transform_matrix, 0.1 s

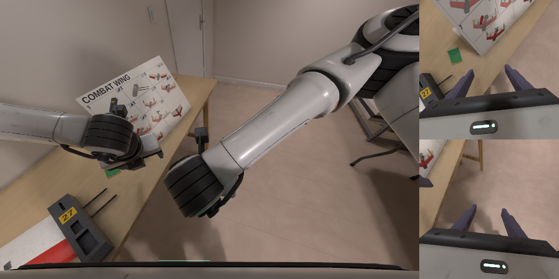R 346 0 105, 47 -8 -88, -16 -99 0, 74. L 411 220 100, 39 20 -90, 45 -89 0, 92. Base. Head 0 49. Camera 150 0 507, 66 0 -75, 0 -100 0
right matrix: 0.868 -0.165 0.468 0.346 -0.145 -0.986 -0.077 0.000 0.475 -0.001 -0.880 0.105; gripper: 0.074
left matrix: 0.803 0.452 0.389 0.411 0.407 -0.892 0.197 0.220 0.435 0.000 -0.900 0.100; gripper: 0.092
base: 0.000 0.000 0.000
head: 0.001 0.850

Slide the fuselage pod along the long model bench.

right matrix: 0.867 -0.165 0.471 0.345 -0.146 -0.986 -0.076 0.000 0.477 -0.002 -0.879 0.105
left matrix: 0.802 0.452 0.391 0.410 0.407 -0.892 0.196 0.220 0.437 0.002 -0.899 0.100
base: -0.038 -0.001 0.033
head: -0.001 0.848
